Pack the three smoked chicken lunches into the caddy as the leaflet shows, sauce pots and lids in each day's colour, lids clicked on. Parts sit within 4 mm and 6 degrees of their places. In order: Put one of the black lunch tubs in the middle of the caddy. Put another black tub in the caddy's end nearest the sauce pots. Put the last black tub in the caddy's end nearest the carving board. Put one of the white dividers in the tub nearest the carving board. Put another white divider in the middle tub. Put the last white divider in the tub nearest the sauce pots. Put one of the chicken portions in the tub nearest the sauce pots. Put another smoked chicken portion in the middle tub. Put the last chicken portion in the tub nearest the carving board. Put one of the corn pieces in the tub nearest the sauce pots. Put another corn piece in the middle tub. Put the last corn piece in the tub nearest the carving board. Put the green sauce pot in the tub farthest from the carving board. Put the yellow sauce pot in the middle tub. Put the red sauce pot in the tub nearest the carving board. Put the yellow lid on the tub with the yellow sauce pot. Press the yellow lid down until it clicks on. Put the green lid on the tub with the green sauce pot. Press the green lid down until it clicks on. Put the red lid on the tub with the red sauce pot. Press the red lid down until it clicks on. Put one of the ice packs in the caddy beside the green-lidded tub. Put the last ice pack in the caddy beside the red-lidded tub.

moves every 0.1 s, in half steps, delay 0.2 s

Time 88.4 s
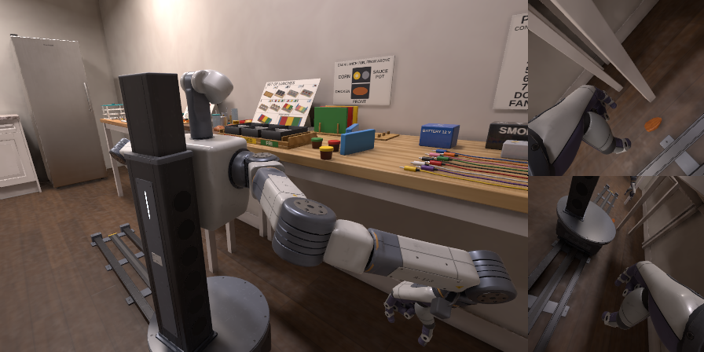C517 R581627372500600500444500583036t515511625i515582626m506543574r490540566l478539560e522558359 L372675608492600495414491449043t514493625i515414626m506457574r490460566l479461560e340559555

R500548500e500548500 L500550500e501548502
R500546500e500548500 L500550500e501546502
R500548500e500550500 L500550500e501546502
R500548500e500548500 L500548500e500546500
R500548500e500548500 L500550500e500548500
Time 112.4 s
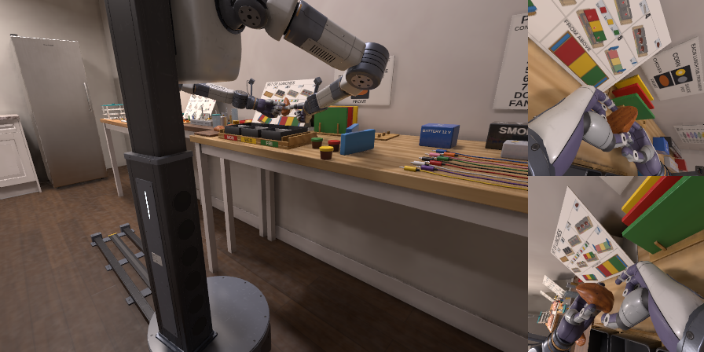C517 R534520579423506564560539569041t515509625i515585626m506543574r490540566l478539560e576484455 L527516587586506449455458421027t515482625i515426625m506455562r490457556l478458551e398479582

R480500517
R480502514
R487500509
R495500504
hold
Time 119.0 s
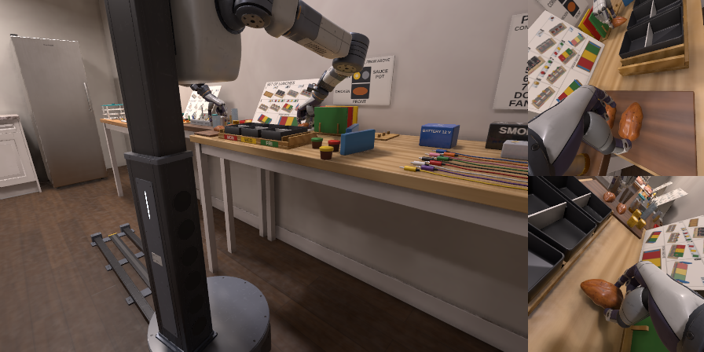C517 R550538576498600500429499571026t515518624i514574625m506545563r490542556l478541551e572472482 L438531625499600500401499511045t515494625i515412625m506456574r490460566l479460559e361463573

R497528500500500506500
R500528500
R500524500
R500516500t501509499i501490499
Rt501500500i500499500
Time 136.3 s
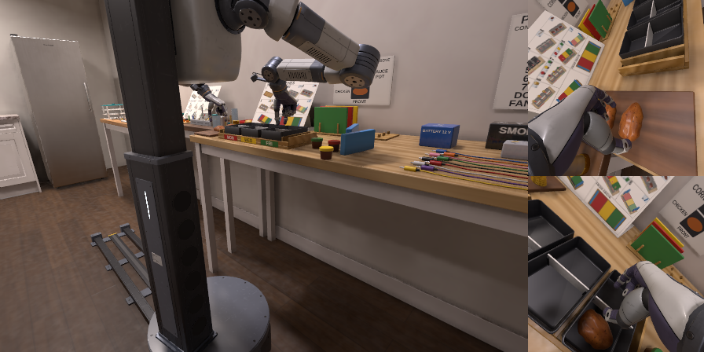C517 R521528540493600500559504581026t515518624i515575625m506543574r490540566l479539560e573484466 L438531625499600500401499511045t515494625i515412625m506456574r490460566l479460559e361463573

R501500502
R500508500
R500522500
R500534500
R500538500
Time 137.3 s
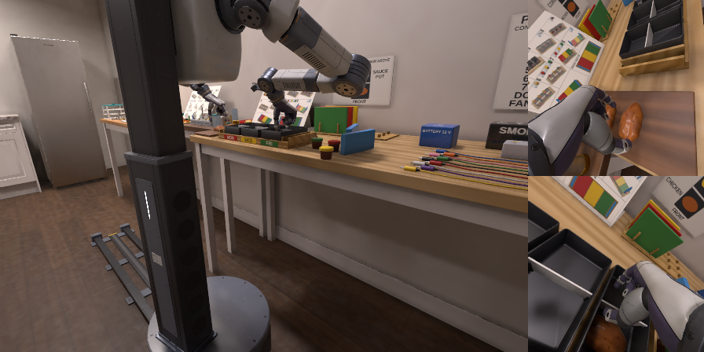C517 R521538542495600500570504572026t515518624i515575625m506543574r490540566l479539560e570489469 L438531625499600500401499511045t515494625i515412625m506456574r490460566l479460559e361463573

R500508500
R500502500
hold
hold
hold
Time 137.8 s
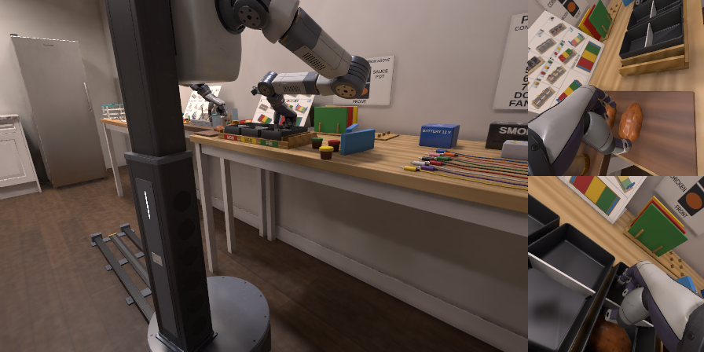C517 R521541542494600500570504572026t515518624i515575625m506543574r490540566l479539560e569490468 L438531625499600500401499511045t515494625i515412625m506456574r490460566l479460559e361463573

R499500498
R497500497
R496500495
R496500495
hold
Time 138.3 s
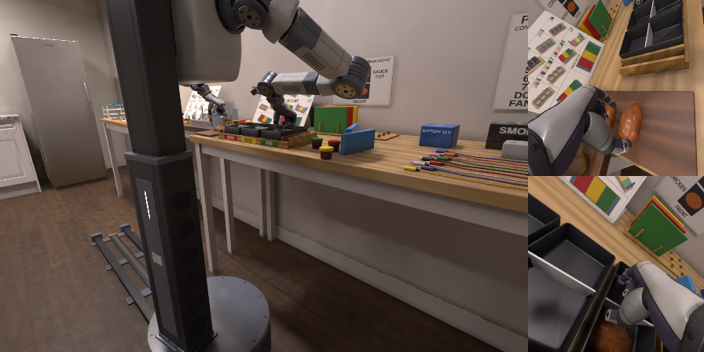C517 R521541541494600500570504572026t515519624i515575625m506543574r490540566l479539560e569490468 L438531625499600500401499511045t515494625i515412625m506456574r490460566l479460559e361463573

hold
hold
R498472501 L500518500
R500442500 L502536499
R506414492500494500500 L502546499
R516408481499486498500t500494500i500506500e533450490 L502542499500498500500e510510502
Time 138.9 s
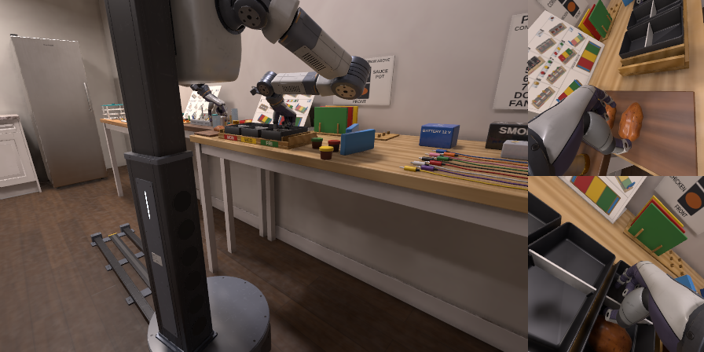C517 R521539541494600500570504572026t515518624i515575625m506543574r490540566l479539560e569490468 L438532625499600500401499511045t515494625i515412625m506456574r490460566l479460559e361464573

R531432463500466497500t500493500e550440444 L500536500
R545466445502448499500e558436392 L500530500t500496500i500506500
R552496434502440499500i500502500e552440361 L500518497
R552506437502440499500e538438360 Li500506500
R546512442502438499500 L499502498t500497500i500506500
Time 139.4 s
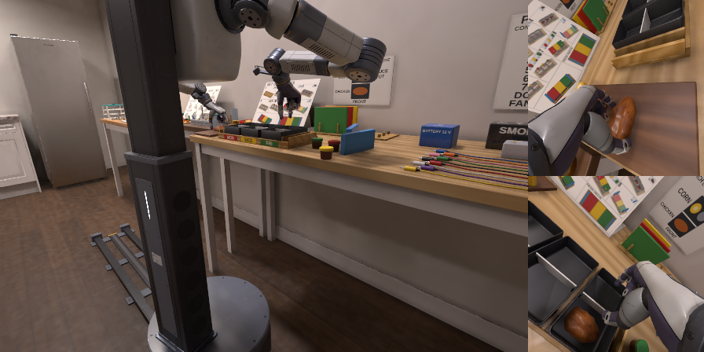C517 R526521534496600499552503585035t515513624i515581625m506543574r490540566l479539560e579478458 L438543625499600500401499510044t515494625i515413625m506456574r490460566l479460559e364467574

R541512449502438499500 Lt500498500i501503500
R544514447502436499500 Lt500492500i501509500m500500498r500499498l500500499
R547516444502436499500 Lt501485499i502516499m500500497r500500497l500500497
R547516444503438500500 Lt501484498i502518498m500500497
R544516449503442500500 Lt501482498i502518498m500500497r500500497
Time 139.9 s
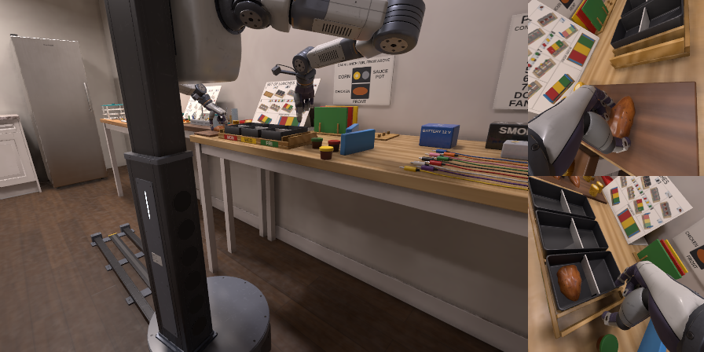C517 R538524519499600498500502600036t515512624i515581625m506543574r490540566l479539560e584463426 L438543624500600500401500510039t515491625i515417625m506456574r490460566l479460559e364468574

R539516456502442499500 Li502519497m500500497r500500497l501499498
R534516463502442499500 Lt501482498m500500497l501499498
R529522467500458500500 Lm500500497r500500497l501499498
R523528472 Lt502483498m500500497l500500498
R514524483500496500500
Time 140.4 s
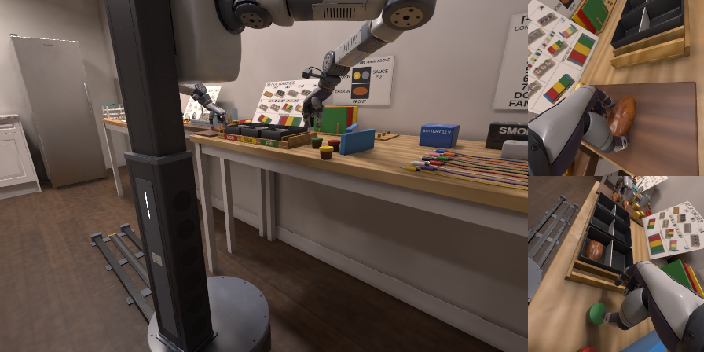C517 R548528507500600500450500587036t515512624i515581625m506543574r490540566l479539560e581454412 L438543624500600500401500510034t514488624i515420625m506456568r490460561l479460555e364468574

Lm500500497r500499497l500500498
hold
hold
Lt502483498m500499499r500499499l500499499
L500500500
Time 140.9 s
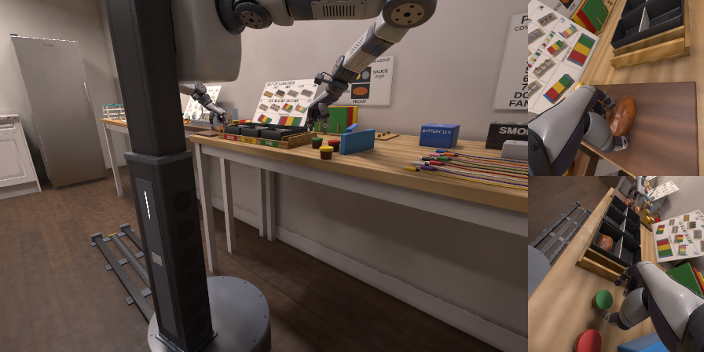C517 R552532503500600500443500582036t515512624i515581625m506543574r490540566l479539560e580453410 L438543624499600500401500510034t515488624i515420625m506456564r490459557l478459552e364468574

L506482492
L517456477r499498499
L536434450500496500500
L557426422500492500500
R500500497 L573438401500492500500
L579456393500492500500
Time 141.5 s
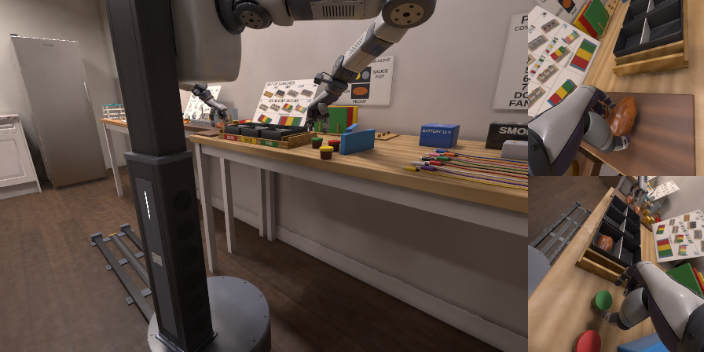C517 R552532503500600500443500582036t515512624i515581625m506543574r490540566l479539560e580453410 L442536620499600500400499509035t515488625i515421625m506455563r490457556l478458551e361464573

L579474390500492500500e509492508
L581484388499490498500
L581490388499490498500
L584496383497490500500
L584498386499492498500
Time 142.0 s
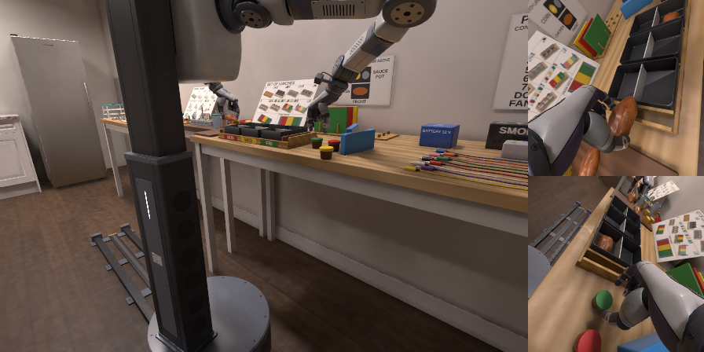C517 R552532503500600500443500582036t515512624i515581625m506543574r490540566l479539560e580453410 L461525593499600501400499502035t515488625i515421625m506455563r489457556l478458551e361461573

L582500387499492498500
L580502387499490498500
L576504395500490500500e597560517
L562510413500492500500
L543516442
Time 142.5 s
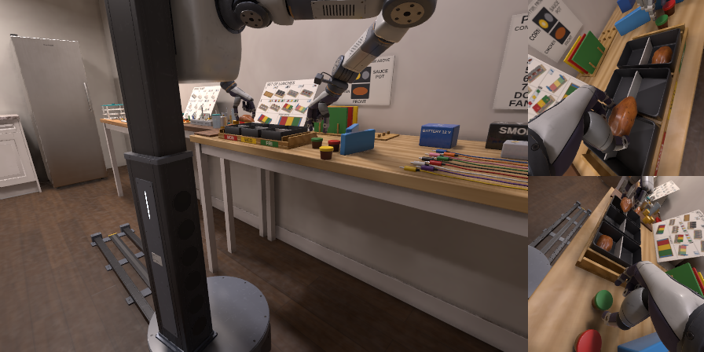C517 R552532503500600500443500582036t515512624i515581625m506543574r490540566l479539560e580453410 L482525564499600500400499494034t515488625i515421625m506455563r489457556l478458551e377473579

L521516469
Lt503482498
hold
hold
L501514502
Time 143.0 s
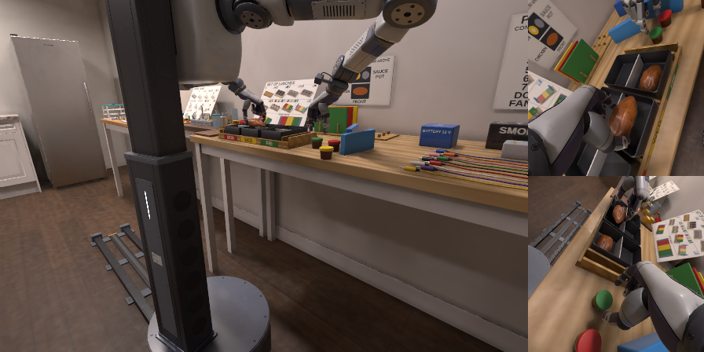C517 R552532503500600500443500582036t515512624i515581625m506543574r490540566l479539560e580453410 L492528550499600500400499490034t516488625i515421625m506455563r489457556l478458551e391482579

L500528503
L498538501
L498540501
L500538500t500482497i501517497
L500534500
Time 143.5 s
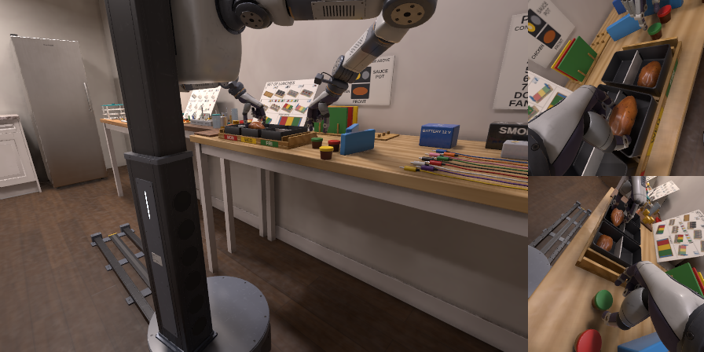C517 R552532503500600500443500582036t515512624i515581625m506543574r490540566l479539560e580453410 L492533551499600500400499490034t517488625i515421625m506455563r489457556l478458551e390484578

L500530500
L500524500t500487499i501513499
L500514500t500496500i500504500
Lt500501500i500499500
Lt501503500i501497500
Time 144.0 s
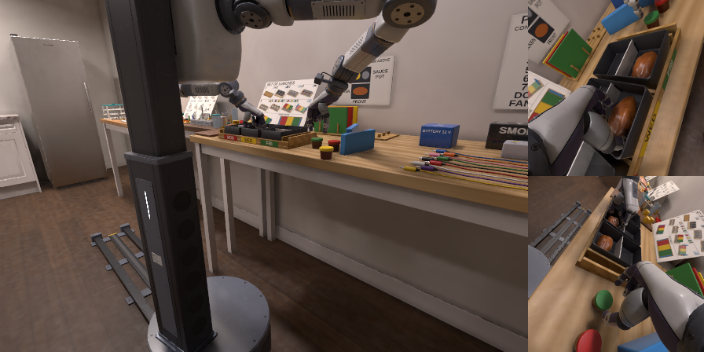C517 R552532503500600500443500582036t515512624i515581625m506543574r490540566l479539560e580453410 L492541551499600500400499490034t516487624i515421625m506455563r489457556l478458551e389487576

L500500500
Li500498500
hold
hold
L500472500t501501500
L498440501t501502500
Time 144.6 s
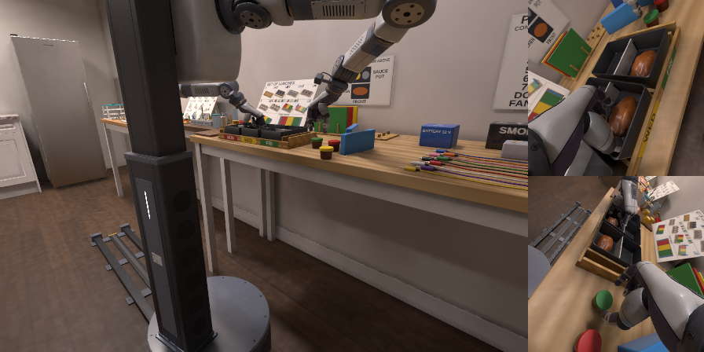C517 R552532503500600500443500582036t515512624i515581625m506543574r490540566l479539560e580453410 L492542550500600500400500491038t516490625i515419625m506455563r489457556l478458551e389488576

L496406511i500498500e501452526
L490394525t500505500i500494500m500501502r500501502l500500501
L474410559t498503500m500501506r500502504l501502503
L456446590500502503500m500502507r501503505l501503504
L447478614498504501500i500499500m500501507r500501506l500501504
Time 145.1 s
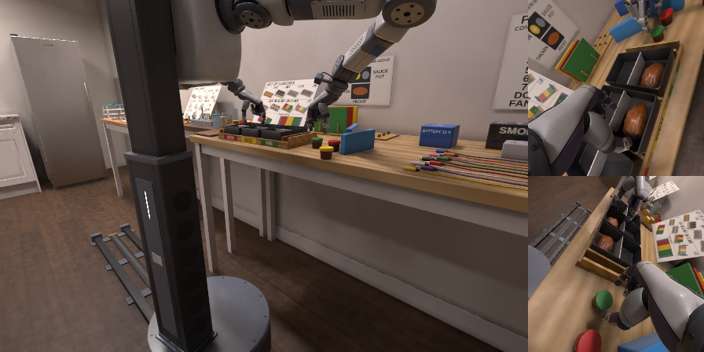C517 R552532503500600500443500582036t515512624i515581625m506543574r490540566l479539560e580453410 L491525553500600500400500490042t517493625i515416625m506455563r489457556l478458551e389479580

L447498619m500500505r500500504l500500503
L444510622500504500500r500499503l501500504
L445510621m500499502r500500502l501501503
L445510621500504500500r500500502l500500502
L445510621500504500500l500500501
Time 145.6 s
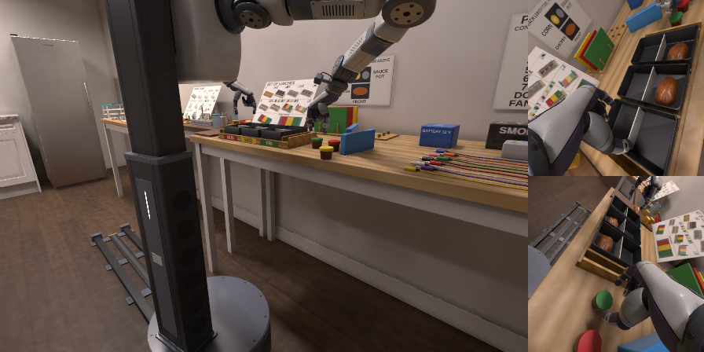C517 R552532503500600500443500582036t515512624i515581625m506543574r490540566l479539560e580453410 L478519580499600499400499493045t515495625i515412625m506457573r490459563l478460557e373466579

L445510621r500501501
L444510619502504499500
L444510619e511500507
L446512618501504502500e520500511
L449520612
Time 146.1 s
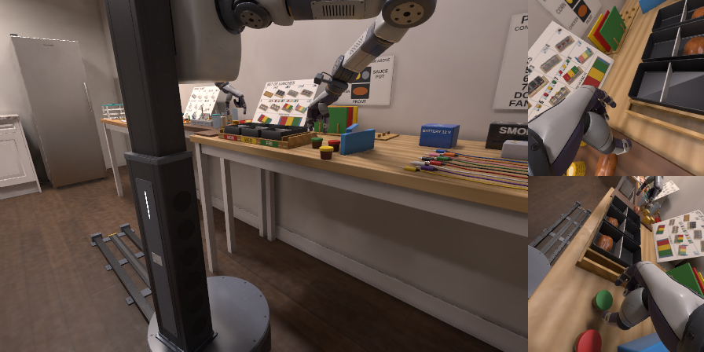C517 R552532503500600500443500582036t515512624i515581625m506543574r490540566l479539560e580453410 L464522611499600499400499496046t515495625i515412625m506456574r490460566l479461559e368464577

L456532599501504502500
L471540564
L485542531
L495528510
hold
